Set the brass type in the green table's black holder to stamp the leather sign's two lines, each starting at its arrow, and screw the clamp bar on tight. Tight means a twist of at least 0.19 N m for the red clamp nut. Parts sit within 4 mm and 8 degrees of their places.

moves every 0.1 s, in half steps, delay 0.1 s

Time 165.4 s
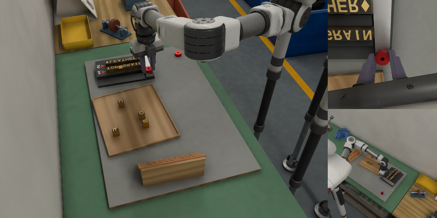C544 R479687493500600500597499523026e518607415

R501500498499620502500
R499500498499620502500
R499500498499620502500
R499500498499620504500
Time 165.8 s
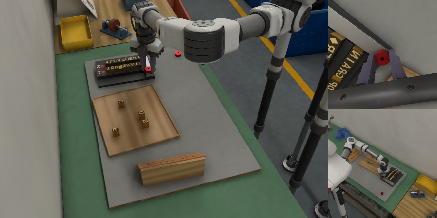C544 R479687493501600500579499439026e518608414

R499500498501620504500
R499500498501620502500
R499500498501620502500
R498500499501620502500
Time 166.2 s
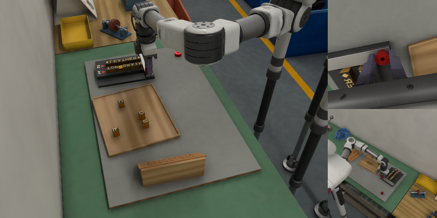C544 R479687493500600500502500400026e518609414

R498500499499618502500
R498500499499618502500
R498500499500612500500
R498500499499572502500
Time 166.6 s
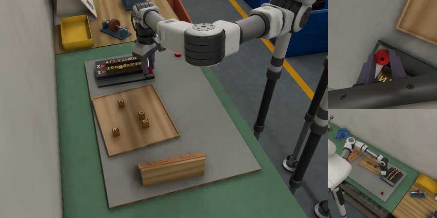C544 R479687493501600500426500433026e518610414

hold
R498500499500504500500
hold
hold
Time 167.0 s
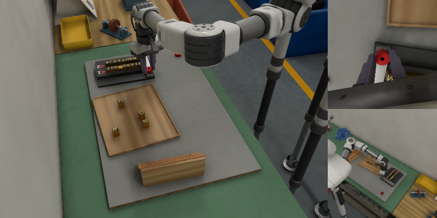C544 R479687492501600500418500442026e518610414

R498500501502500501510
hold
hold
hold
R500500500
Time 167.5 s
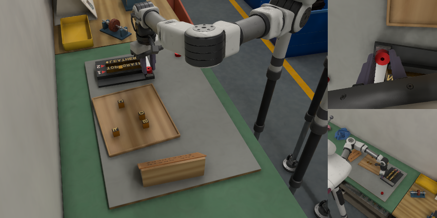C544 R478687493500600500418500443036e518610414

hold
R502500501500490500500
R502500501500450500500e500504500
R500500500500408500500
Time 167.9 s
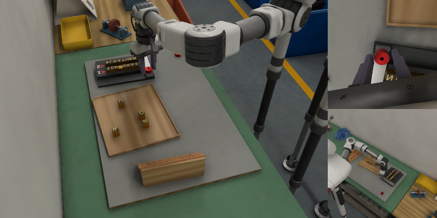C544 R479687493500600500423500437036e518610413

R500500500500386500500
R500500500501380498500
R500500500501380498500
R500500500501380498500
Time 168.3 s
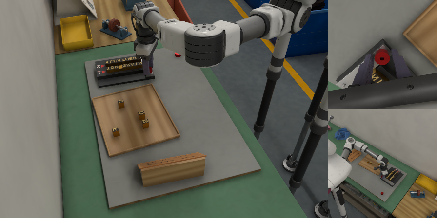C544 R479687493500600500495500400036e518609414

R500500500501380498500
R500500500500380500500e500500500
R500500500500380500500
R500500500501380498500
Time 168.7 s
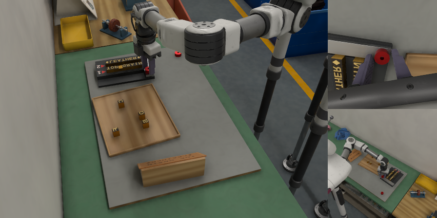C544 R479687493500600500574500433036e518609414

R500500500501380498500
R500500500500382500500
R500500500500382500500
R500500500500380500500
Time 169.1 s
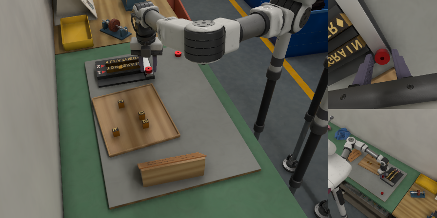C544 R479687493500600500599500515036e518607414

R500500500501380498500
R500500500502380499500
R500500500500380500500e500498500
R501500498500380500500
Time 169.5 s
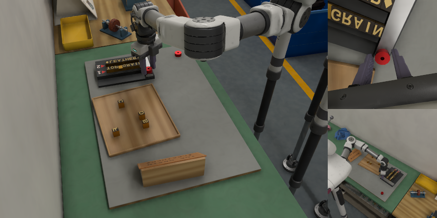C544 R479687493500600500551500586036e518605415

R500500500500380500500
R500500500501380498500
R499500502501382498500
R500500500500382500500
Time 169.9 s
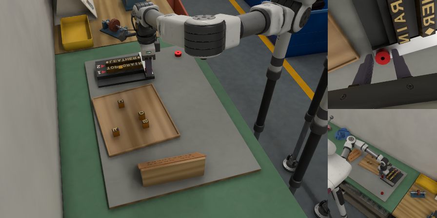C544 R479687493500600500465500594036e518604415

R500500500500380500500
R500500500500380500496
R500500500501380498500
R500500500501388498464e499494504
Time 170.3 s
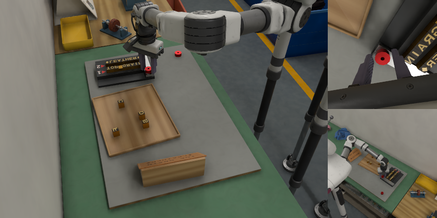C544 R479687493500600500405500533036e518601416

R500500500500430500500
R500500500500474500500
hold
R500500500500508500500
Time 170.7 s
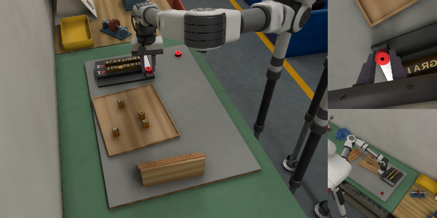C544 R479687493500600500401500490026e518600416

R500500500500550500500
R500500500500594500500
R500500500499614502500
R500500500499618502500
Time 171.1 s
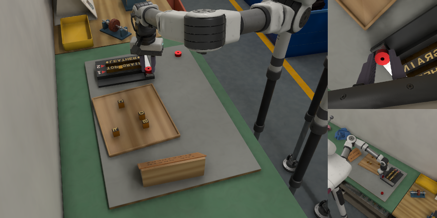C544 R479687493500600500407500536026e518602416

R500500500499620502500
R500500500499620502500
R500500500499618502500
R500500500501618502500
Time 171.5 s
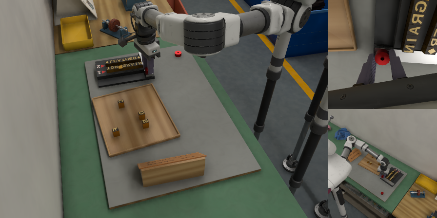C544 R479687493501600500468500595026e518604415

R501500498501620502500
R501500498499620502500
R501500498499618502500
R501500498499618502500
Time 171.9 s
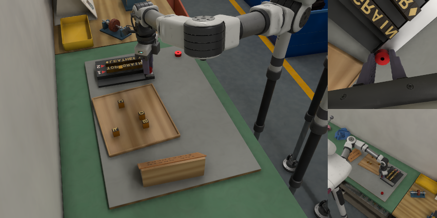C544 R479687493500600500553500585026e518606415

R501500498499618502500
R501500498499618502500
R501500498499620502500
R501500498499620502500
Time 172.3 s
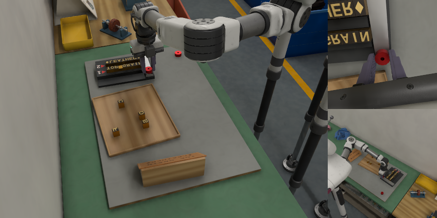C544 R479687493500600500599500514026e518607415

R501500498499618502500
R499500498499618502500
R499500498501618502500
R499500498501618502500
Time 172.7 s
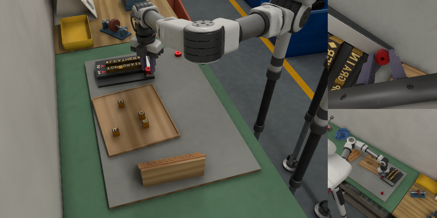C544 R479687493501600500574499432026e518608414

R499500498501620502500
R499500498501620502500
R499500498501618502500
R498500499501618502500
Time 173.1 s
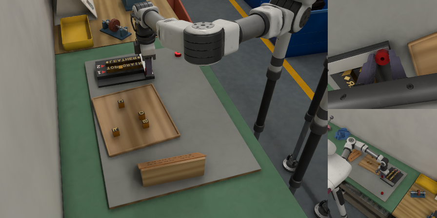C544 R479687493501600499495499400026e518609414

R498500499501618502500
R498500499501612502500
R498500499501570502500
R498500499502526501500
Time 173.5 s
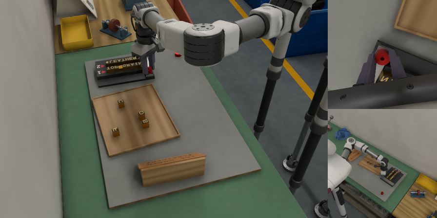C544 R479687493500600499424500436026e518610414

hold
hold
R500500500502498501510
hold
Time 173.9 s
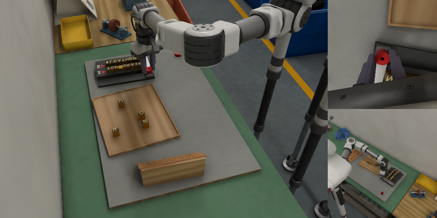C544 R479687493500600500421500439026e518610414

hold
hold
R500500500500492500500
R500500500500452500500
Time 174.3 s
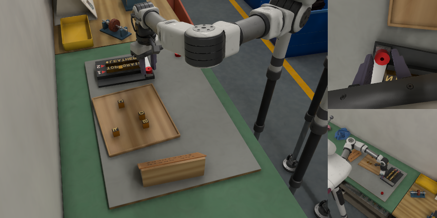C544 R479687492500600500422500437036e518610414

R500500500500408500500e500502500
R500500500500386500500
R500500500501380498500
R499500502501380498500
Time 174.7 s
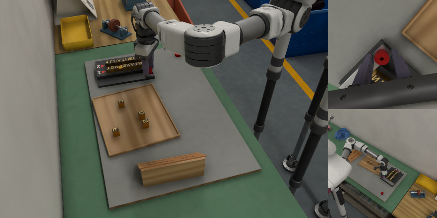C544 R479687492500600500488500401036e518610414

R500500500500380500500
R500500500500380500500
R500500500501380498500
R500500500501380498500e501502498
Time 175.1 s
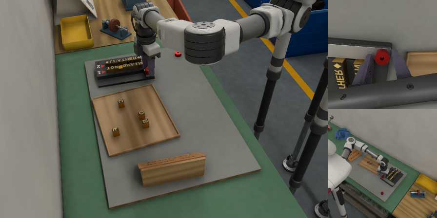C544 R479687493500600500569500428036e518608414

R500498500500380500500
R500498500500380500500
R500500500500382500500
R500500500500382500500
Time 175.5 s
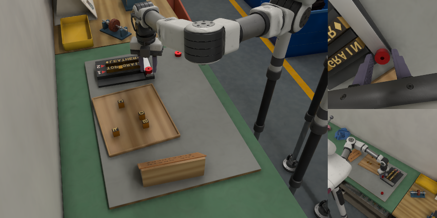C544 R479687493500600500600500508036e518607414

R500500500502380501500
R500500500502380501500
R500500500501380498500
R500500500501380498500
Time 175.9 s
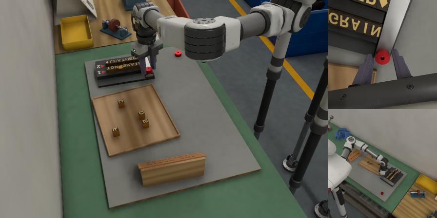C544 R479687493500600500557500582036e518606415

R500500500501380498500e500500500
R500500500500380500500
R500500500500380500500
R500500500500382500500
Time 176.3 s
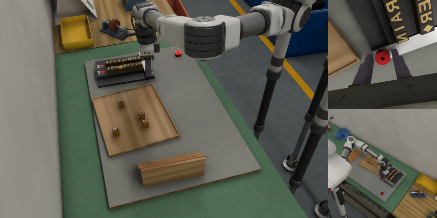C544 R479687493500600500472500596036e518604415

R500500500501382498500
R500500500501380498500
R500500500500380500496
R500500500500380500500
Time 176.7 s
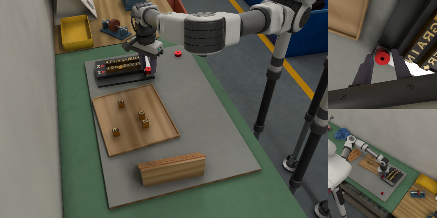C544 R479687492500600500408500539036e518602416

R500500500501388498464
R500500500501430498500
R500500500500474500500
hold
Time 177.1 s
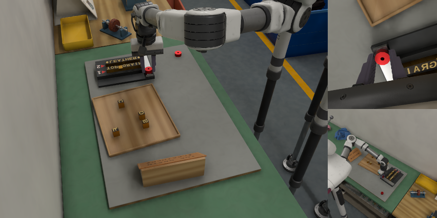C544 R479687492500600500401500487027e518600416

R500500500500508500500
R500500500500546500500
R500500500500588500500e499516498
R500500500500608500500
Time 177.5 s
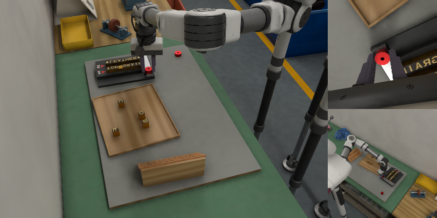C544 R479687493500600500402500519027e518601416

R500500500499610502500
R500500500499610502500
R500500500499610502500
R500500500499612502500
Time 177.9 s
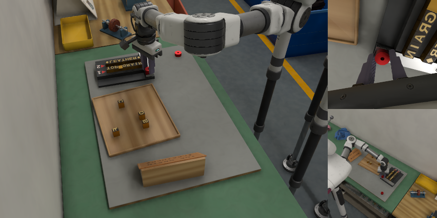C544 R479687493501600500447500585027e518604415

R500500500499612502500
R500500500501612502500
R500500500501610502500
R501500498499610502500
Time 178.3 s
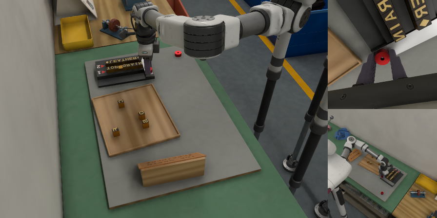C544 R479687493500600500526500596027e518605415

R501500498500612500500
R501500498500612500500
R501500498499602502500
R501500498499564502500
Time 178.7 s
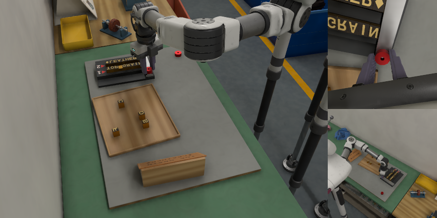C544 R479687493500600500588500548027e518607415

R501500498500524500500
hold
hold
R501500498499546502500
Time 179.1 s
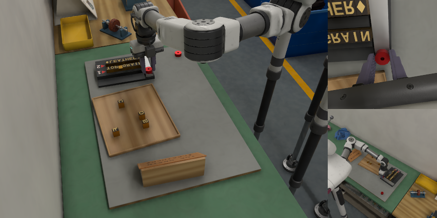C544 R479687493500600500592500538027e518607415

R500500500499592502500
R498500499499610502500
R498500499499610502500
R499500498499612502500
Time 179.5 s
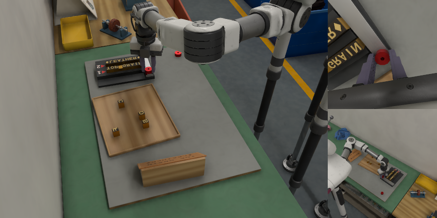C544 R479687493501600500594499466027e518608414

R498500499501612502500
R498500499501612502500
R498500499501612502500
R498500499501612502500
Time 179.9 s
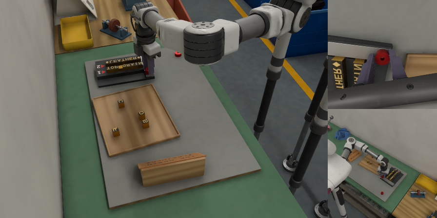C544 R479687493501600499538499408027e518609414

R498500499501612502500
R498500499501612502500
R498500499501612502500
R498500499501612502500
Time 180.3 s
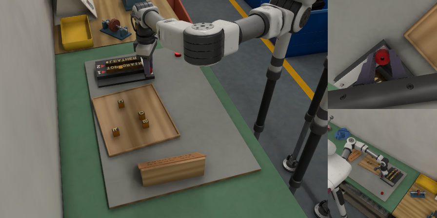C544 R479687493501600499457499410027e518610414

R498500501502604501500
R498500501502566501500
R498500501502526501500
hold
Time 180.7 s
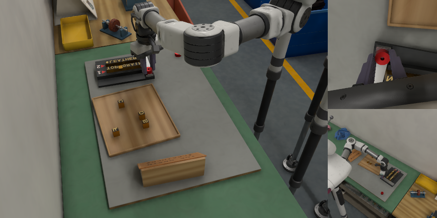C544 R479687493500600499419500442027e518610414

hold
R498500501502498501510
R498500501502498501509
hold
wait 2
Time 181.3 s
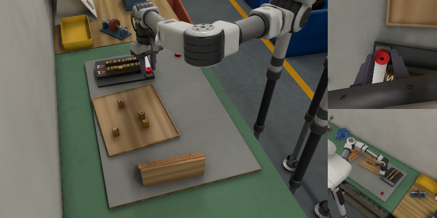C544 R478687493500600499419500442036e518610414

hold
R502500501502492501500
R502500501500450500500
R500500500500406500500
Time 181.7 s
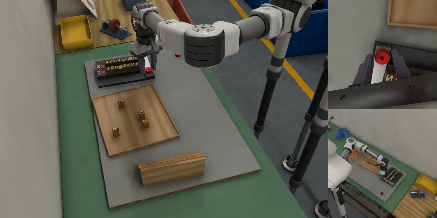C544 R479687493500600500429500430036e518610414

R500500500501386498500e500500500
R501500498501382498500
R500500500501380498500
R500500500500380500500
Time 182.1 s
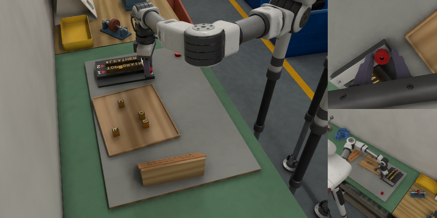C544 R479687493500600500507500400036e518609414

R500500500500380500500e500500500
R500500500500380500500
R500500500501380498500
R500500500501380498500
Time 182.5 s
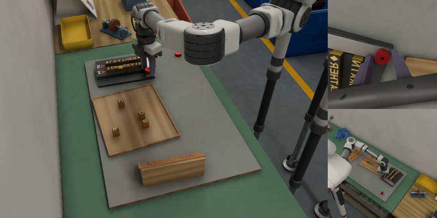C544 R479687493500600500582500442036e518609414

R500500500500380500500
R500500500500380500500
R500500500500382500500
R500500500500382500500e500500500
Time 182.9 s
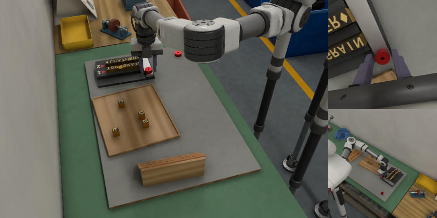C544 R479687493500600500596500527036e518607415

R500500500502380501500
R500500500502380501500
R500500500501380498500
R500500500501380498500
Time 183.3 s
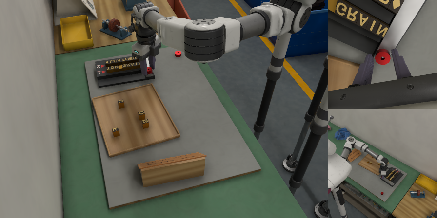C544 R479687493500600500540500592036e518606415

R500500500500380500500
R500500500500380500500
R500500500501380498500
R500500500501380498500
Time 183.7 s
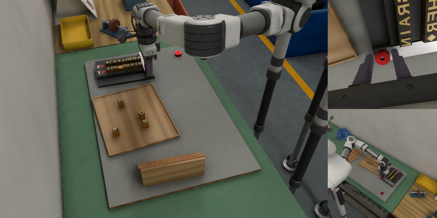C544 R479687493500600500454500589036e518604415

R500500500500382500500e499496502
R500500500500382500496
R500500500501380498500
R500500500501388498464
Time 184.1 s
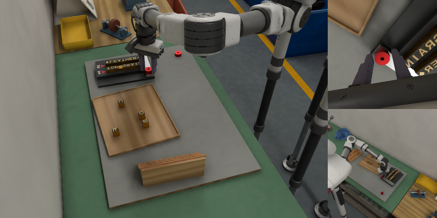C544 R479687493500600500402500521036e518602416

R500500500500430500500
R500500500500474500500
hold
hold
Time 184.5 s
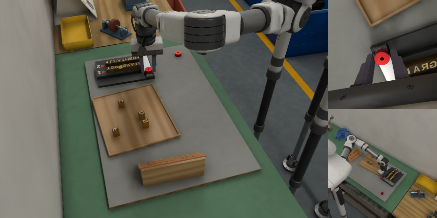C544 R479687493500600500401500489027e518601416

hold
R499500502500508500500
R499500502500546500500
R500500500499588502500
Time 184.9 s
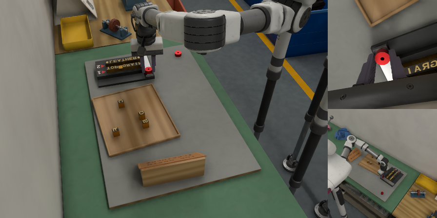C544 R479687493500600500400500503026e518602416

R500500500499608502500
R500500500499610502500
R500500500499610502500
R500500500499612502500
